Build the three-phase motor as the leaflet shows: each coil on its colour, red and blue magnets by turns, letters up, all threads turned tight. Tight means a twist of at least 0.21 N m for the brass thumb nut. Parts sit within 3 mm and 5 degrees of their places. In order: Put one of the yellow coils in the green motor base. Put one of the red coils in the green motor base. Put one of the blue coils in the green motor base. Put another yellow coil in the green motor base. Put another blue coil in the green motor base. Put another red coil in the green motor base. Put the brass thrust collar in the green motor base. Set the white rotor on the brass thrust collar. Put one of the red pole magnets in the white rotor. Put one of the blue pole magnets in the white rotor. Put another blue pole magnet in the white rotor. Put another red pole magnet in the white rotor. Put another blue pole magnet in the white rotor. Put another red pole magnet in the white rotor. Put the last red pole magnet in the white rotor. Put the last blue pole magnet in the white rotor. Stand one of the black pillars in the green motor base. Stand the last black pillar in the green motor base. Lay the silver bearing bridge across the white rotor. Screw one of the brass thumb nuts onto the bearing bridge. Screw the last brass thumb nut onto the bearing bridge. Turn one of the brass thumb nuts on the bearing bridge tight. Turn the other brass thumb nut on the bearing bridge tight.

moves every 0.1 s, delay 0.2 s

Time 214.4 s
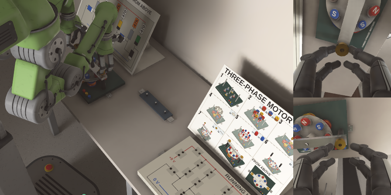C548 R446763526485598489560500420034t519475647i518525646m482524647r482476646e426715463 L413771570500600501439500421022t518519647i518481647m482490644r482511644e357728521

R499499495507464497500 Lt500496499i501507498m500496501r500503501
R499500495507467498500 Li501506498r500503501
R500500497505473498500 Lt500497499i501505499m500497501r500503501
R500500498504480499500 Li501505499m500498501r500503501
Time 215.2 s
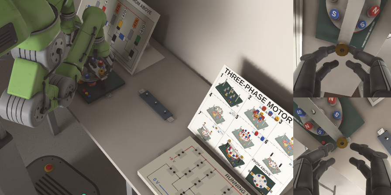C548 R447763524500600500600500492034t519475647i518525646m482524647r482476646e421716453 L413770570499600501439500421023t518519647i518480647m482485646r482516646e357728521

Li502507498
Lt500496499i502506498m500499500r500501500
R499500499t500499499i500501500m500502500r500498500 Lt500494499i502509498m500501500r500499500
R500504500 Lt500492498i502511497m500503499r500497499
R500509500500500499500 Li502511497m500504499r500496499
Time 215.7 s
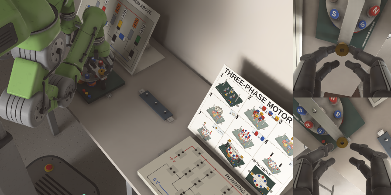C548 R447763524500600500600500495034t519475647i518525646m482524647r482476646e421716453 L413771570499600501439500421023t518519647i518480647m482486645r482515645e357728521

R500512500 Lt500494498i502509497m500501500r500499500
R499513500 Lt500496498i502507498m500498501r500502501
R499511499 Li502506498m500496501r500504501
R500508499 Lt500497499i502505499m500496501r500504501
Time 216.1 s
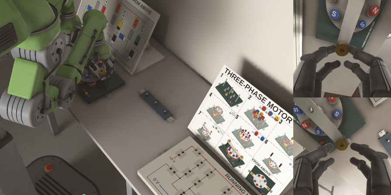C548 R447767524500600500600500495036t519474646i518525646m482526647r482474646e421718453 L413770570499600501439500421022t518519647i518480647m482489644r482512645e357728521

R500504499 Li502505499m500496501r500504501
R499501499 Lt500494498i502508497m500501499r500499499
Lt500493498i502511497m500504499r500496499
Lt500492497i502511496m500505498r500495498
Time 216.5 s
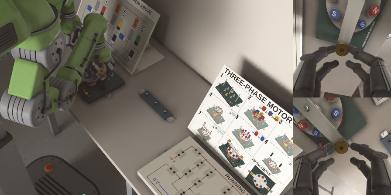C548 R447770524500600500600500495036t519474646i518525646m482526647r482474646e421720452 L413770570499600501439500421023t518519647i518480647m482485646r482516646e357728521

Rt500502500i500498500m500497500r500502500 Lt500491497i502513496m500506498r500494498
Rt500504500i500496500m500495500r500505500 Lt500492497i502512496m500503499r500497499
Lt500493498i502511497m500501500r500499500
Rt500504500i500496500m500495500r500505500 Li502510497m500498501r500502501
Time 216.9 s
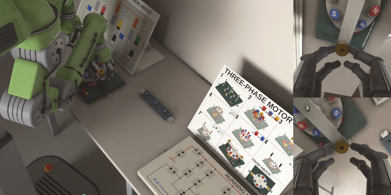C548 R447770524500600500600500495034t519475646i518525646m482525647r482475646e421720452 L413771570499600501439500421022t518519647i518481647m482490643r482511644e357728521

Rt500504500i500496500m500495500r500505500 Lt500494498i502509497m500497501r500503501
Rt500501500i500496500 Lt500495499i502507498m500496501r500504501
Rt500506498i500490497m500491497r500509497 Lt500496499i502506498m500496501r500504501
Rt500514495i500480492m500481492r500519492 Li502506498
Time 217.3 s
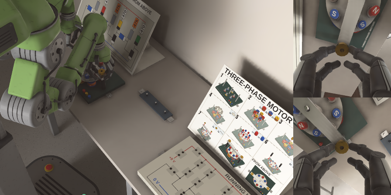C548 R447770524500600500600500495026t519479647i518521646m482519647r482481646e421720452 L413771570499600501439500421022t518519647i518480647m482489644r482512644e357728521

R499500500501502500500t500520491i500472487m500475487r500525487 L499500499500502500500i502507498
R497499500501512500500m500481490r500519490 L501499501499511500500t500494498i502509498m500501500r500499500
R496498500500525500500t500520492i500472488m500486493r500514494 L502499502499522499500t500493498i502510497m500503499r500497499
R494498502500538501500t500519493i500473488m500487494r500513495 L504499503500534499500i502511497
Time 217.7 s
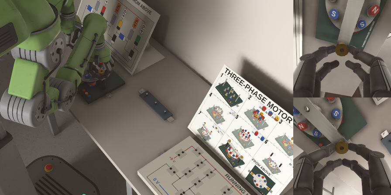C548 R447770524500600501600500492022t519480646i518519646m482505641r482494641e421720452 L413771570499600501437500422023t519519647i518480647m482486645r482515645e357728521

R493498503501548501500i500474489r500512495 L505499503500542500500i502510497
R493498504500554500500t500518493m500488494 L507499502500548500500t500494498i502508497m500500501r500500501e504488503
R494499506500557500500t500516494i500477491m500491496r500509496 L507499501500551500500t500495498i502507498m500498501r500502501
R495499508500559500500t500513495i500480492m500494497r500506497 L507499500500553499500i502506498m500497501r500503501
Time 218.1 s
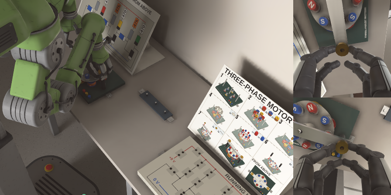C548 R445770525500600501585501447022t519481646i518519646m482505642r482495642e421723453 L415770571500600500410500455022t519519647i518481647m482489644r482513644e358726523

R496498508500559500500t500512496i500482493m500496498r500504498 L508499498500553499500t500496499i502505499m500497501r500503501
R498499508500559500500t500510496i500484494m500497499r500502499 L507500496500553500500i502505499m500497501r500503501
R500499509501559500500t500509497i500485495m500498500r500501500 L506499495501553500500t499495498i502507498m500500499r500500499
R502499508501559500500i500486495m500499500r500500501 L505499494500553499500i502507498m500501499r500499499
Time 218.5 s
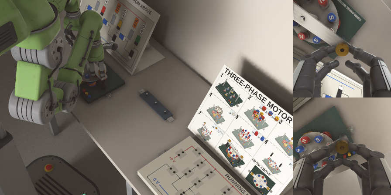C548 R443770528500600500506500400023t519481646i518520646m482506642r482494642e422727456 L419770571500600500407500538023t519520647i518480647m482486645r482515646e360721524

R504499507500559500500t500508498i500487496m500499500e503504510 L504500493500553499500i502506498m500501500r500499500e500490498
R506499506500559501500t500507498m500501500r500499500e503499509 L503500492500553500500t500493498i502509497m500503500r500497500e500493497
R506499505500559500500t500506498i500489497r500499500e503499507 L502499491501553500500t500490497i502514495m500507498r500493498e499498497
R508499503500559500500t500505498i500491497m500503501r500497500e503501506 L500500491500553500500i502514495e498503497
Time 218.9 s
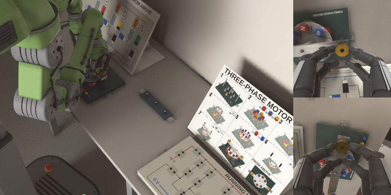C548 R444770532500600500429500430024t519481647i518520647m482507643r482492644e423731460 L421770569500600500460500592023t518519647i518480647m482486645r482515645e360718523

R508499502500559500500t500504498i500492497m500504501r500496501e503500505 L499499492500553500500t500491497i502511496m500503498r500497498e497502497
R508499500500559500500e502500503 L497499492500552500500t500493498i502509498m500498501r500503501e496502496
R508499498500559500500t500507498i500488496m500499500r500501500e502500501 L495499492500553500500t500495498i502507498m500495502r500505502e495502496
R508499496500559500500t500511497i500484495m500493498r500507498e501500499 L494499493500553500500i502506498m500494502r500506502e494502496
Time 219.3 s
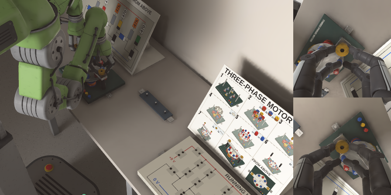C548 R447770533500600500400500507024t519480646i518520647m482510644r482489644e424730463 L421771566500600500534500594022t518519647i518481647m482492643r482509643e359718522

R507499494500559500500t500514495i500479492m500488495r500512495e501500497 L493500494500553500500t500496499i502505499m500495502r500505502e494502496
R505499493500559500500i500480493m500491496r500509496e500500496 L492500496500553500500i502504499m500496501e494501496
R504499492500559500500t500511496i500484494m500497498r500503498e499500494 L492500497500553500500t500494498i502508497m500501499r500499499e494502497
R502499491500559500500t500509497i500488496m500501500r500499500e499500493 L492500499500553500500t500493498i502509497r500497499e495503497
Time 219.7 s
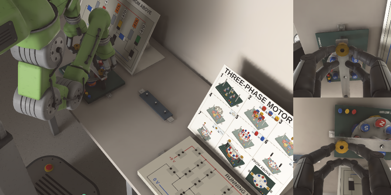C548 R450770532500600500432500573023t519480647i518519646m482506643r482493643e425731462 L419771564500600500585500552023t518519647i518480647m482487645r482515645e357719519

R500499491500559501500t500507498i500491497m500503501r500497501e498500492 L491500500500553500500t500494498i502508497m500502499r500498499e495502498
R498500491500559501500t500506498i500492497m500503501r500497501e497500492 L491499501500553500500t500493498i502510497m500503499r500497499e496502498
R496500491500559500500e497500491 L492499503500553500500i502510497e497502499
R495499492500557500500m500502501e497501493 L493500504500551500500i502510497e498500500
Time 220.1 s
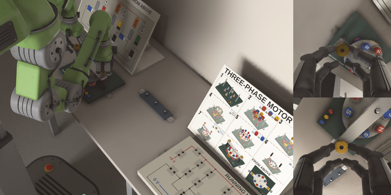C548 R451770528500600501521499598023t519479647i518519647m482508643r482492643e424731460 L416771563500600500595500469022t518519647i518481647m482487644r482514645e354720518

R494499494500552500500t500509497i500490497m500499500r500501500e498504495 L494500505500547500500i502510497m500501500
R494500496500544500500t500510497i500488496m500496499r500503499 L496499504500539500500i502509498m500500501r500501501
R495500497500534500500t500511496i500487495 L497499504500530500500t500494498i502508498m500498501e500499501
R497499498500519500500t500510497i500488496e500504500 L498500502500517500500i502507498r500502501e500504501
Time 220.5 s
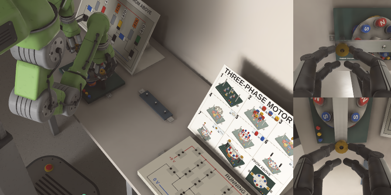C548 R450770525500600501579500561024t519479647i518519646m482509644r482490643e423731457 L413771565500600500559500419022t518519647i518481647m482489644r482512644e353719518

Rt500509497i500489496m500500499r500501500 Lt500496499i502506498m500497501r500503501
R499499500500501500500t500508497i500490496m500501500r500499500 Li502505499m500496501r500504501
Ri500491497m500502501 Lt500497499i501504499
Rt500507498 Li501503499m500497501
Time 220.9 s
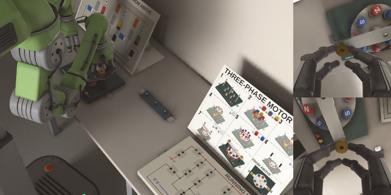C548 R449770524500600500594500533023t519480647i518519646m482507643r482492643e423733456 L413771566500600500534500406023t519519647i518481647m482487645r482514645e353720518

Rt500506498i500493498 L499500500500501500500t500497499i501503499m500499500
Rt500502499i500497499m500499499 Lt500499500i500501500m500501500r500499500
Rt500499500i500501500m500500499 Lt500501500i500499500r500499500
Rt500499500i500501500m500501499r500499500 Lt500501500m500499500r500501500
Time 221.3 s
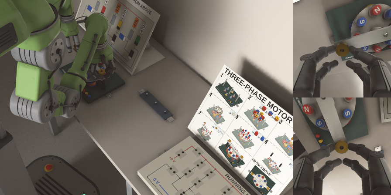C548 R449770524500600500594500533024t518479647i518519646m482508644r482491643e423733456 L413771566500600500533500406023t519520647i518480647m482484646r482517646e353720518

Rt500498500i500502500m500503500r500498500 Lt500502500i500498500m500498500r500502500
Rt500498500i500502500r500497501 Lt500502500i500497500m500497500r500504500
Rt500495500i500505500m500508501r500492501 Lt500505500i500495500m500493500r500506500
Rt500497500i500503500m500512503r500489503 Lt500504499m500493500r500506500
Rt500499500m500512503r500489502 Lt500502499i500498499
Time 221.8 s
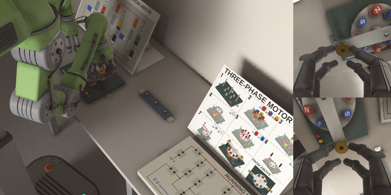C548 R449770525500600501594500533030t518476647i518522647m482510643r482489643e423733456 L413771566500600500533500406029t519523648i518477647m482483646r482519646e353720518

Rt500501500i500501500m500509503r500492502 Lm500496501r500503501
R500500499500498500500r500495501 L500499498500498500500
R501500500500488500500m500503501r500497501 L501499497500487500500
R503500501500475500500 L501499496500475500500
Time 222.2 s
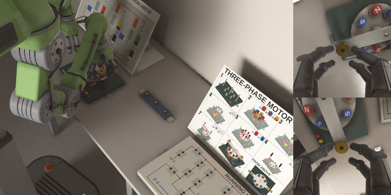C548 R449770525500600501594500533034t518474647i518524647m482522646r482478646e423733456 L413771566500600500533500406035t519526647i518475647m482477646r482524646e353720518

R504499503500462500500 L503499495500463500500
R505499504500453500500r500499500 L504499494500453500500
R504500506500446500500 L506500494500446500500
R504500507501443499500e502487504 L508500495500443500500
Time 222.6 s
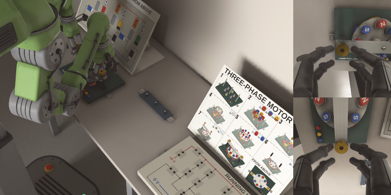C548 R450770525500600500578500562034t518475647i518525647m482524647r482476647e423732457 L413771565500600499561500421035t519525647i518475646m482475647r482525647e354721518

R502499508501441499500 L508500497500441500500
R500499508501441500500 L508499499500441500500
R498500508500441500500 L508499501500441500500
R496499507500441499500 L508499502500441500500
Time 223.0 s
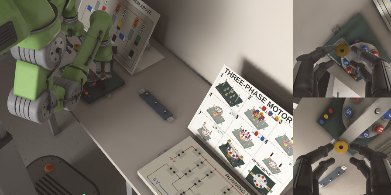C548 R452770529500600501509499600034t518475647i518525647m482525647r482475647e424727459 L417771563500600500600500490035t519525647i518475646m482475647r482525647e356725519

R494499506500441499500 L507500504500441500500
R492499505500441500500 L505500505500441500500
R492499504501442500500e499488500 L504499507500442500500
R491499503501441500500e498492499 L502499508500441500500e507503507
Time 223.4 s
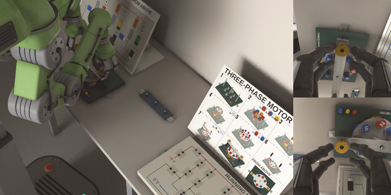C548 R450770532500600500423500564034t518475647i518525647m482525647r482475647e424723461 L420771565500600500565500576035t519525647i518475646m482475647r482525647e359729521

R490500500500441499500e498497498 L500499508500441500500e505499506
R491500498500441499500e498501498 L499499508500441500500e503499505
R491499496500441500500e498501496 L497499507500441500500e502500504
R491499495500442500500e498501495 L495500507500442500500e500500503
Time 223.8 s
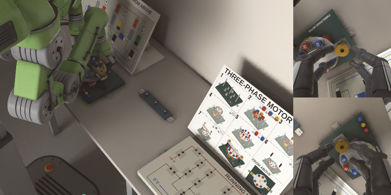C548 R446770533500600500401500484034t518475647i518525647m482525647r482475647e423720460 L421771568500600500485500599035t519525647i518475646m482475647r482525647e362731524

R493499494500441500500e498502494 L493499506500442500500e498500502
R495499492500441500500e498502493 L492499504500441500500e498500501
R496500490500441500500e498501492 L491499503500441500500e496501500
R497500490500441500500e498501491 L491500501500441500500e495500498
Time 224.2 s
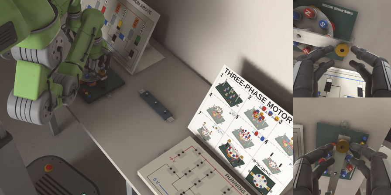C548 R443770531500600500447500415034t518475647i518525647m482525647r482475647e422720458 L419771571500600500416500555035t519525647i518475646m482475647r482525647e362731525

R499500491500441500500e498502492 L491500499500441500500e494499497
R502499491500441500500e498501493 L491499498500441500500e494500496
R504500491500441499500e499501494 L491499496500441500500e494500495
R505500492500441499500e499503495 L492500494500441500500e493500494
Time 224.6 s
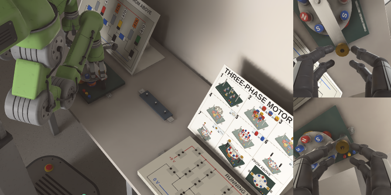C548 R443770528500600501528501404034t518475647i518525647m482525647r482475647e421721455 L416771572500600500404500473035t519525647i518475646m482475647r482525647e360731524

R506500494500443500500e500501497 L494500493500444500500e495501495
R506499495500447500500e500499499 L496500492500448500500e496504496
R506499497500456500500 L497500493500456500500
R505500498500467500500 L498499494500467500500
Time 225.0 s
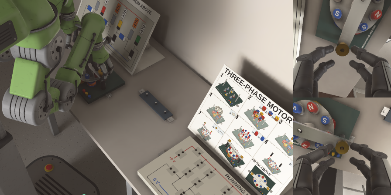C548 R445770525500600501586500448034t518475647i518525647m482525647r482475647e421722453 L413771570500600500447500415035t519525647i518475646m482475647r482525647e357731522

R502499499500481500500 L499499497500481500500
R500500499
hold
hold
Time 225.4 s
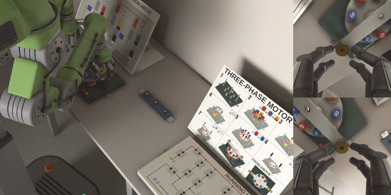C548 R447770524500600500600500496034t518475647i518525647m482525647r482475647e421720452 L412771568500600500494500400035t519525647i518475646m482475647r482525647e356733521

Rt500503500i500497500m500497500r500503500 Lt500497500i500502500m500503500r500497500
Rt500506500i500495500m500494500r500505500 Lt500495500i500505500m500505500r500494500
Ri500495500 Lt500495500m500505500
Rt500505500i500495500m500495500r500505500 Lt500495500i500505500m500505500r500495500
Rt500504498i500494498m500494498r500506498 Lt500499500i500501500m500501500r500499500
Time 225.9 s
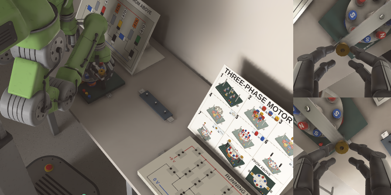C548 R447770524500600500600500496027t518479647i518522647m482521647r482478647e421720452 L412771568500600500494500400029t519522647i518477646m482478647r482521647e356733521

Rt500512495i500483493m500484493r500516494 Lt500492497i500511496m500511496r500489496
Rt500518492i500474488m500477489r500523489 Lt500484493i500522491m500521491r500479490
Rt500516493i500477490m500483492r500517492 Lt500480491i500527488m500525488r500474487
R499498499501502500500t500517493i500477490m500490496r500510496 L499499499500502500500t500481492m500517492r500483492
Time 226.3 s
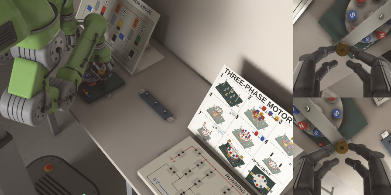C548 R447771524500600500600500496022t518481646i518519646m482510643r482489643e421720452 L412771568500600500494500400024t519520647i518480646m482486645r482514645e356733521

R498498499500512499500t500516495i500479492m500493498r500507498 L500499501500512500500
R496498500500524499500t500515495r500506498 L500498503500524500500t500482493i500524490m500511495r500489495
R494498501500538500500t500514495i500481493m500495498r500505498 L501498505500538500500t500483494i500523491m500510496r500490496
R493499502501548500500t500512496i500484494m500498499r500502499 L503498506500548500500t500484494i500521491m500509496r500491496
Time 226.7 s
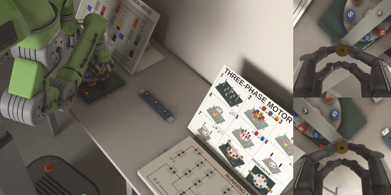C548 R446770524500600500599500484022t518481646i518519646m482505642r482493642e421720452 L413771568500600500482500402022t519519646i518481646m482494641r482505641e356733521

R493499504501554500500t500509497i500488496m500501501r500499501 L505498506500554500500t499485495i500520492m500508497r500493497
R494499505500557500500t500507498i500490497m500504502r500496502 L506499505500557499500t499487495i500518494m500505498r500495498
R495499507500559500500t500506498i500492498m500505502r500495502 L507499503500559499500t500488496i500515495m500503499r500497499
R496499508500560500500t500505499i500494499m500506502r500494502 L508499502500559499500t500490497i500513496m500502500r500499500e504488502
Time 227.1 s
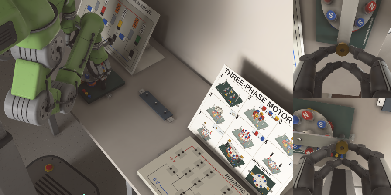C548 R444770526500600501565500424022t518481647i518519646m482506643r482492643e421724453 L414771571499600500423499436022t519519646i518481646m482494642r482505642e358730523

R498499508500559500500t500503499i500495499m500506502r500495502 L509499500500559500500t500491497i500512496m500501500r500500501e504487502
R500499508501559500500i500496498r500495501 L509499498500559500500t500492497i500510496m500499500r500501500e504488501
R502500508501559500500t500502499m500504501 L508499496500558499500t500493498i500508498m500497501r500503501e503490500
R504500507500559501500e503505510 L507499495500558499500t500494498i500506498m500496501r500504501e502491499
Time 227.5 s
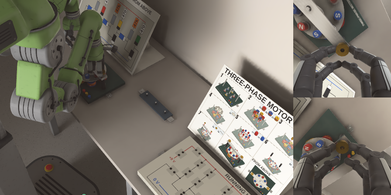C548 R443770529501600500486500401023t518481647i518520647m482513645r482486645e422728457 L418771572499600500401500516023t519520647i518481646m482493643r482507643e360725524

R506499506500559501500t501505498i500492498m500498499r500502499 L506499493500559499500e501490498
R507499505500559500500t501508497i500487496m500492497r500508497e503498506 L505499492500559500500i500507498e500495499
R508499503500559500500t500512496i500482494m500487495r500513496 L503500491500559500500t499493498i500509498m500501500r500499500
R508499501500559500500t500512496i500481493m500488495r500511496 L501500490500559500500t499492498i500511497m500503499r500496499
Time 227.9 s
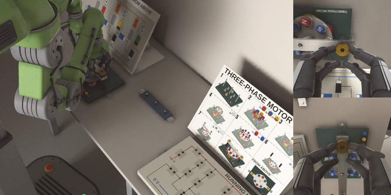C548 R445770532500600500416500446023t518481646i518520647m482514645r482485645e423731461 L421771570500600499447500585023t519519647i518481646m482489644r482510644e361721523

R508499499501559500500t500511496i500483494m500494498r500506498 L499499490500559499500t500492497i500512496m500504498
R508499497501559500500t500509497i500486495m500500501r500500501 L498499490500559499500i500511496m500502499r500498499
R508499496500559500500t500507498i500490497m500503502r500497502 L496500491500559500500t500494498i500508498m500499501r500502501e494498495
R507500494500559500500t500505499i500492498m500505502r500495502e502504503 L494500492500559500500t500495499i500507498m500497502r500503501e494503495
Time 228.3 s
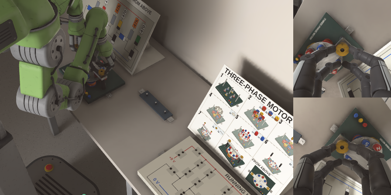C548 R448770533500600501402500518022t518482647i518519646m482506642r482493642e425733463 L421771566500600500519500598022t518519647i518481646m482491643r482508643e360719522

R505500493500559500500t500504499i500494499m500506502r500494502 L492499494500559500500i500506498m500497501r500504501e493504495
R504500492500559500500t500503499i500496499m500506502r500494502 L491500495500559500500t500496499m500497501e493502495
R502500491500559500500m500505501r500495501 L491500497500559500500i500504499m500497501r500503501e493503496
R500500490500559501500t500503499i500497499m500504501r500496501 L491500499500559500500t499497499m500497501r500503501e494503497
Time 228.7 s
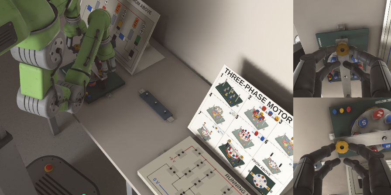C548 R451770530501600501459500591023t518481647i518519647m482511645r482488645e425736463 L419771563500600500591500541023t519520647i518481646m482489644r482510644e357719519

R498500491500559501500r500498500 L491500501500559500500t499496499r500501501e495501498
R496500491500558500500t500506498i500493498m500498499r500502499 L491500503500559500500i500506498m500499500e496501499
R495500492500556500500t500508497i500491497m500494498r500506498 L492500504500556500500t500496498m500501499r500499499e497502500
R494500494500553500500t500510497i500488496m500492497r500508497 L494500505500552500500r500499499e499500501
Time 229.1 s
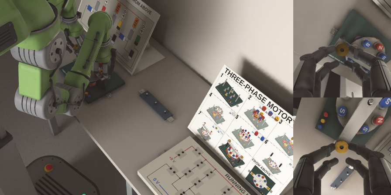C548 R451770527500600500531500595024t518480647i518520647m482515646r482484646e425736461 L416771563500600500595500468023t518519647i518480647m482487645r482513645e354720518

R495500496500544500500 L496500505500544500500e500497501
R495500497500533500500 L497499504500534500500t500494498i500510497m500504499r500497499
R497499498500519500500t501508497i499491497m500501500r500499500 L498499502500519500500t500490497i500515495m500509497r500492497
Rt501507497i499493497m500503501r500497501 Lt500488495i500518493m500511495r500489495
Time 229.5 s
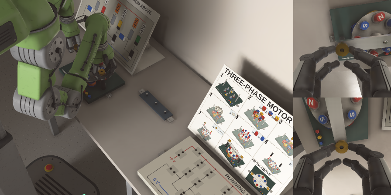C548 R449771525500600500590500544022t518480647i518519646m482508643r482491643e423736458 L413771565500600500543500410023t518519646i518480646m482487644r482511644e353719518

Rt500505498i499494498m500505502r500495502 L500499499500501500500t500487496m500508497r500491497
Ri499494498 Lt500489497i500515495m500503499r500496499
Rm500500501r500500501 Lt500493498i500511497m500502500r500498500
Rt500502499i500498499m500498499r500502499 Lt500498499i500504499m500501499r500500499
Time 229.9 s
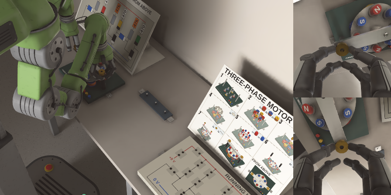C548 R449771524500600500594500533023t518480647i518519646m482511644r482488644e423736457 L413771566500600500532500405021t519518646i518481646m482493642r482506642e353718518

Rt501500500i500501500m500498499r500502499 Lt500501499i500500499m500500499r500501499
Rt501499500i500501500m500500499r500500499 Lt500501499i500499499m500499499r500501499
Rt500498500i500502500m500502500r500498500 Lt500502500i500499500m500498500r500502500
Rt500497500i500502500m500503500r500497500 Lt500502500i500498500m500497500r500503500
Rt500495500i500505500m500508501r500493501 Lt500505500i500495500m500492501r500508501
Rt500497500i500503500m500510502r500491502 Lt500504500m500488503r500512503
Rm500510502r500491502 Lt500502500i500498500m500488503r500513503
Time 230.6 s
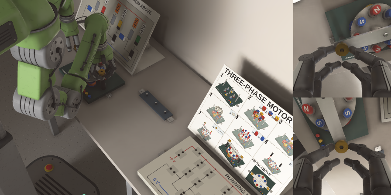C548 R449770524500600500594500534028t519477647i518521646m482511644r482487644e423736457 L413771566500600500533500405027t519521646i518478646m482491642r482508642e353718518

Ri500501500m500507502r500493502 Lm500491503r500510503
R500500500501498500500m500505501 L499500499500498500500m500494502
R501500500500488500500 L500500498500488500500r500503501
R503499501500476500500e500494501 L501500496500475500500
